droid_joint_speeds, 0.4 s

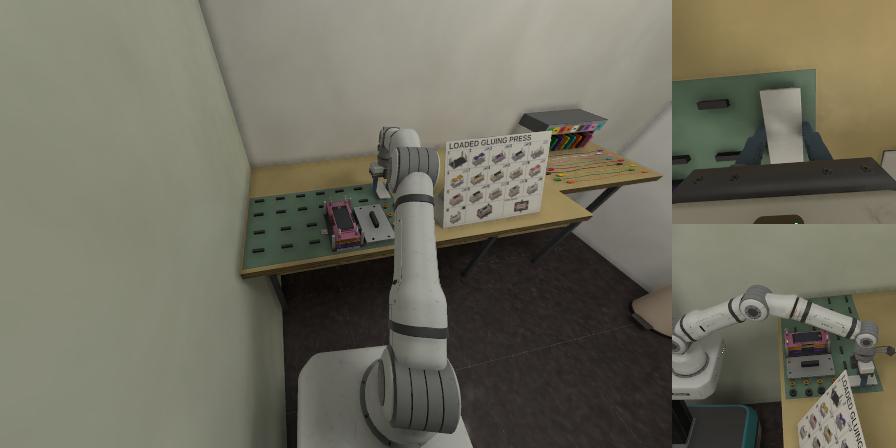R joints 11 55 54 0 70 -16, 760 -130 876, 0 0 -100, 10 -99 0, 47. Torso joints 423. Camera 4 142 1456, 69 -7 -72, -10 -99 0

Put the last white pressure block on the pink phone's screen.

[-0.03, -0.18, 0.02, 0.00, 0.16, 0.03, 0.63, 0.000]
